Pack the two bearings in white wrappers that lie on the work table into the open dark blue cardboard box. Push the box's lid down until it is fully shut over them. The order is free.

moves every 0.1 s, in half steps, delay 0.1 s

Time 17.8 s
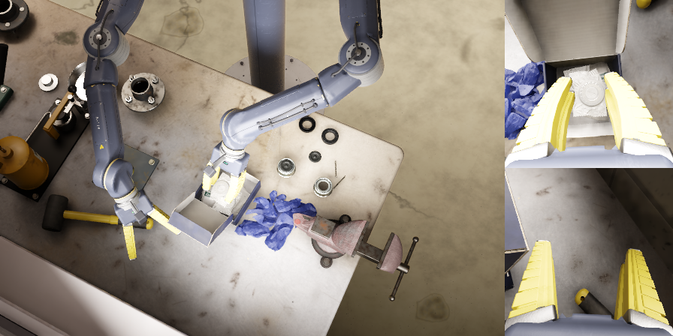C569 R419870333536570438413500450110e393808453 L463873371471584454415500553053e557797427

L500500500
hold
hold
hold
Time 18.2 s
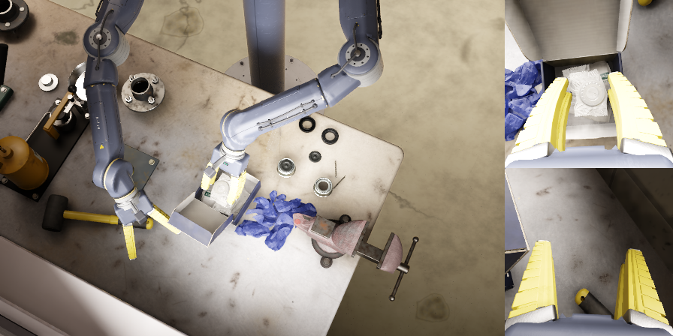C569 R419870333536569438413500450110e393808453 L463874371471584454415500553065e557798428

hold
hold
L500484500
L501464502500500500505e505468495
L506440510
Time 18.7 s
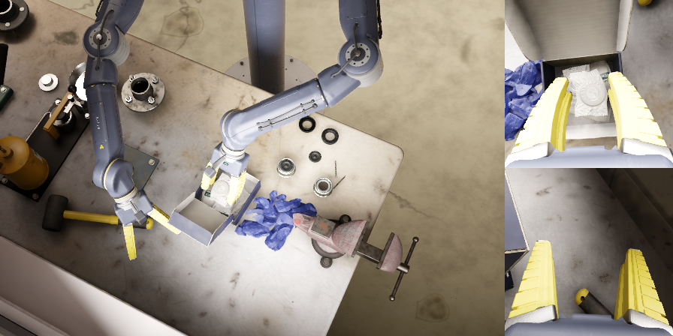C569 R419870333536569438413500450110e393808453 L463873371471584454415500553065e557797427

L515434522
L533456549498500500500
L549488576498500501500
L558508591
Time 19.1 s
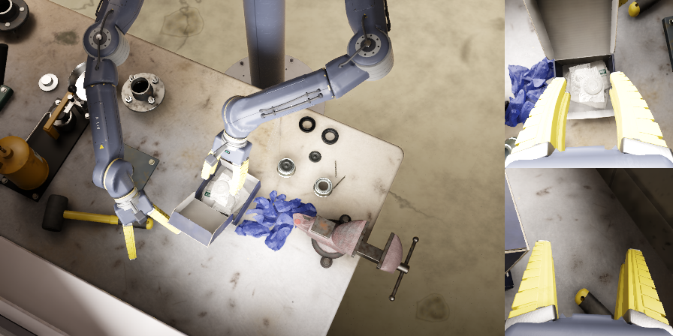C569 R419870333536569438413500450110e393808453 L466861376471583453415500553070e563788427

L558516589500500502500
L549538576e553518511
L537558557500500500500e533532510
L517568525500500500500e509544506
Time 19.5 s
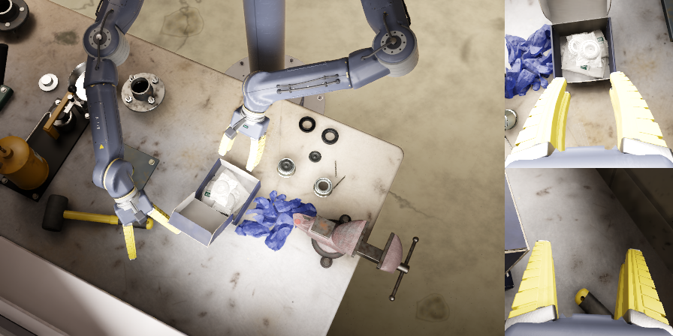C569 R419870333536569438413500450110e393808453 L477865394469582452415500553070e577789429

L499566498e491546504
L486548480
L483526477
L489510485
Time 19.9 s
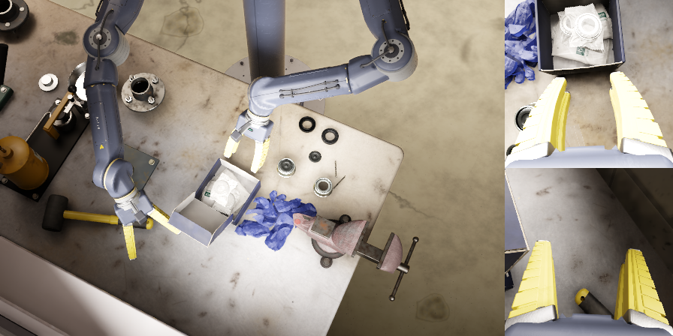C569 R419870333536570438413500450110e393808453 L478877395469582451415500553070e577798430

hold
hold
hold
R505486505
